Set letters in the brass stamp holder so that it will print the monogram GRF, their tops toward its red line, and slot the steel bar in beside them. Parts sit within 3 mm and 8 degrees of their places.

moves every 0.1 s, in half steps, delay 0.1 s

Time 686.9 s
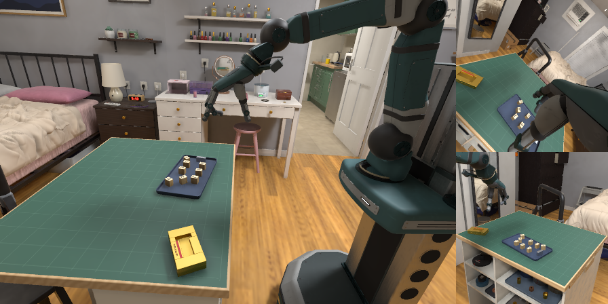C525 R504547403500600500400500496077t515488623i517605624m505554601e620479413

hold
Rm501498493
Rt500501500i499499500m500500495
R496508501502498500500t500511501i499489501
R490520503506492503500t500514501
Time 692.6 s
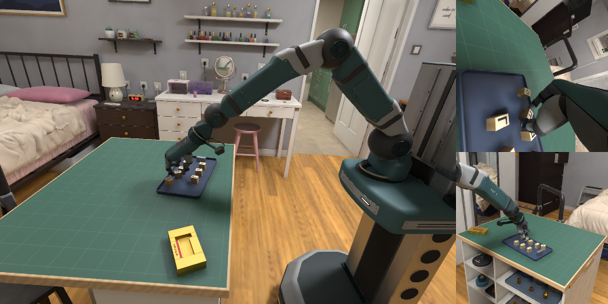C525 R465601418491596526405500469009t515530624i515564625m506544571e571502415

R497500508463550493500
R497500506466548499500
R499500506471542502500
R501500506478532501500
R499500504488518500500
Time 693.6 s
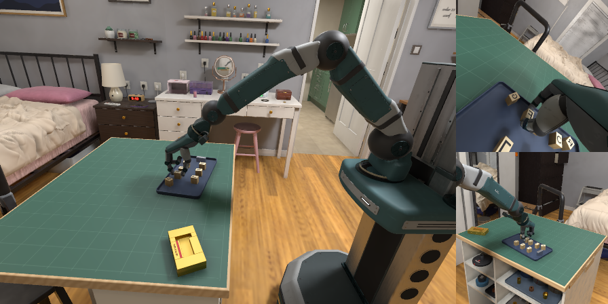C525 R465601419498600491402500518009t515530624i515564625m506544571e570503417

R500482500t501506499i501493499m500500499
R501460496t501508498i501492498m500500497
R505446480500496500500
R510444457500492500500t501508498m500500497
R521464424500486500500m500500497
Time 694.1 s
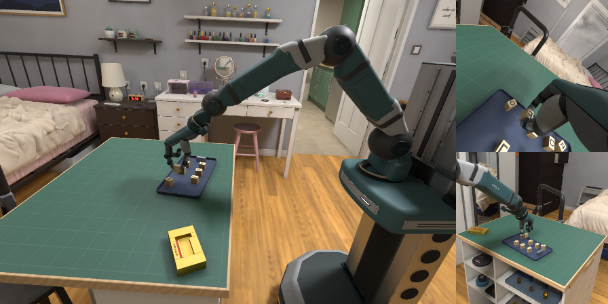C525 R466592415498600491401500516008t515531624i515563625m507544568e573500416

R529488395500482500500m500500497
R531500379500478498500
R532500375500478498500m500500497
R532500375500478500500
R532500373500478500500
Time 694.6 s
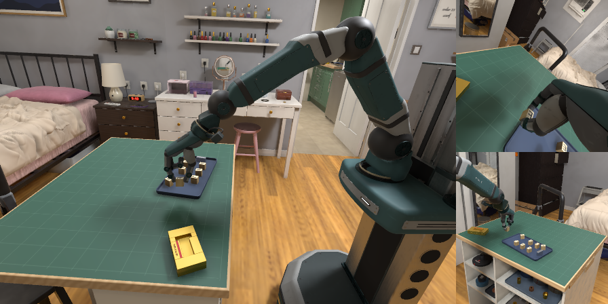C525 R473589387500600492400500497008t515531624i515563625m507544564e579496407

R532500373500478500500
R532500375498478500500
R531502381498480500500
R528506389500480500500
R526510403500482500500
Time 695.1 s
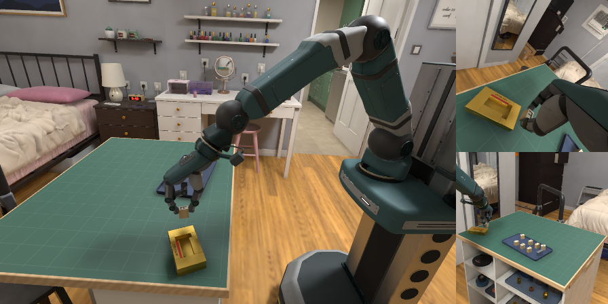C525 R482589354502600492403500476008t515531624i515563625m507544563e581496397

R522512418498486500500
R517512440498490500500
R512508459500494500500
R507502479
R503500492
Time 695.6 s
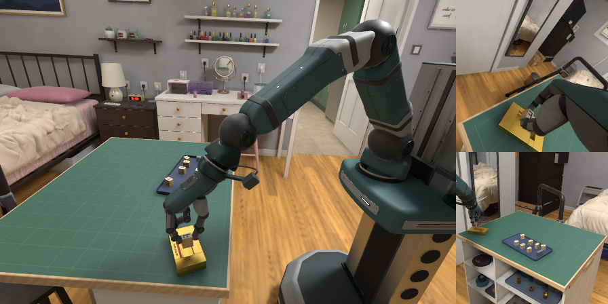C525 R486592338503600492406500466008t515531624i515563625m507544563e580499390

R500500498500500500500
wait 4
R500502502
R502508502500500502500
R502510502
R500510502500500502500
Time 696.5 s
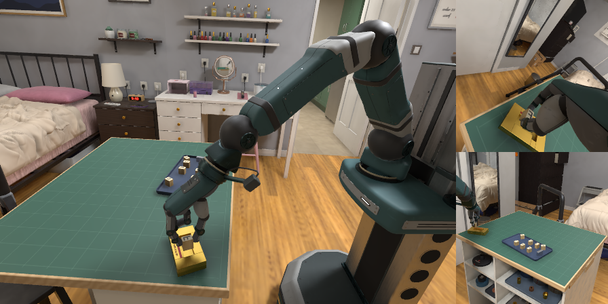C525 R486592337503600492406500466008t515531624i515563625m507544563e580499389

R500512502
R500512502
R500510500
R500508500
R500510500
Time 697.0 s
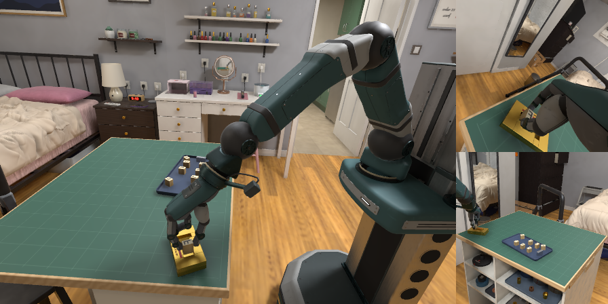C525 R486596338502600492406499466008t515531624i515563625m507544563e579500389

R502512500
R502510498
R501506496
hold
hold
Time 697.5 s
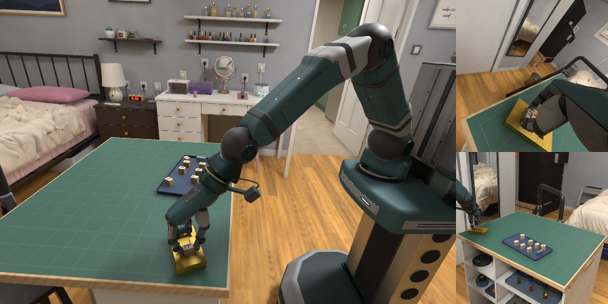C525 R486598337502600492406499466008t515531624i515563625m507544563e579500388

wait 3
Rt501505499i501496499m500501500
R500502500t500501500i500499500m500501500
Rt500498500i500502500m500499500
R500498500t500496500i500504500m500499500
R502482500t500496500i500504500
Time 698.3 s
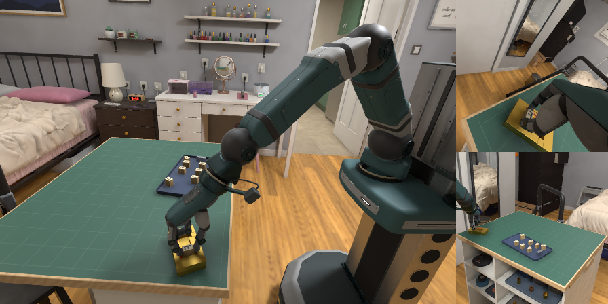C525 R486599337502600492406499466010t515530624i515564625m507545563e579501388

R501464504500502500500
R497454524498508500500t500498500i500502500m500500505
R491454549494516497500t500498500m500499507
R489474577492524497500i500501500m500499507
R486492597490530497500m500500506
